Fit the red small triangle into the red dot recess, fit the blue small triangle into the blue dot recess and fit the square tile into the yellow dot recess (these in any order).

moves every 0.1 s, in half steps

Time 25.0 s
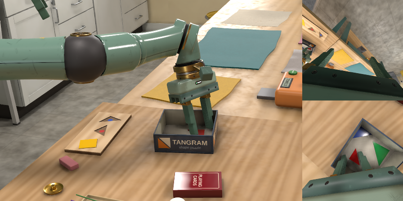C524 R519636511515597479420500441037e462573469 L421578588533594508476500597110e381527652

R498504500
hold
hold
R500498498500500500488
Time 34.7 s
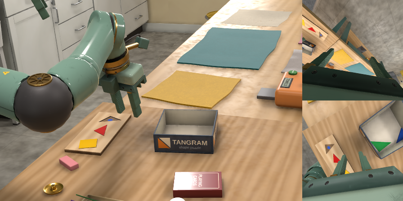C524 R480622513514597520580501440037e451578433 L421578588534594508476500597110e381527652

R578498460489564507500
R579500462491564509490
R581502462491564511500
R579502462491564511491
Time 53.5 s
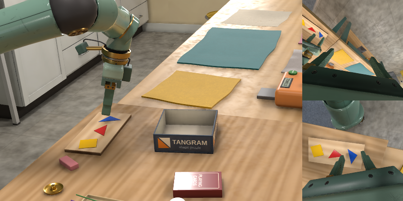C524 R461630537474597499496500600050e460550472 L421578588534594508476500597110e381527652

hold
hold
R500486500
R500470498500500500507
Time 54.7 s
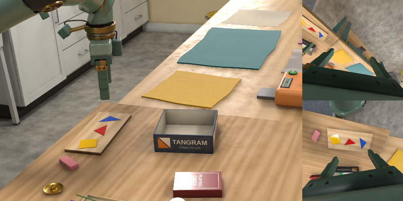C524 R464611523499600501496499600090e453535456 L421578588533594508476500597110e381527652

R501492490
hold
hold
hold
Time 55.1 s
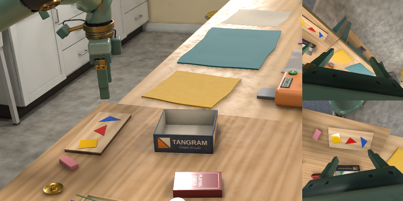C524 R464611522500600500496500600090e452534455 L421578588533594508476500597110e381527652

hold
hold
hold
hold
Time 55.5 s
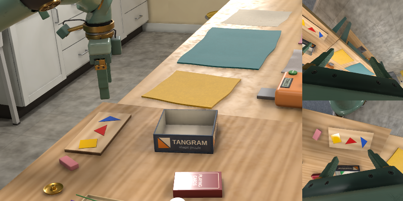C524 R464611522500600500496500600090e452534455 L421578588534594508476500597110e381527652

hold
hold
hold
hold
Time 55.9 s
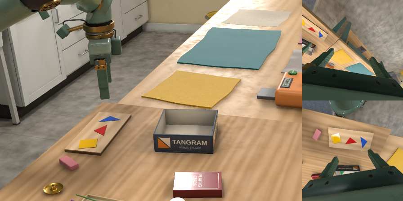C524 R464611522500600500496500600090e452534455 L421578588534594508476500597110e381527652

done
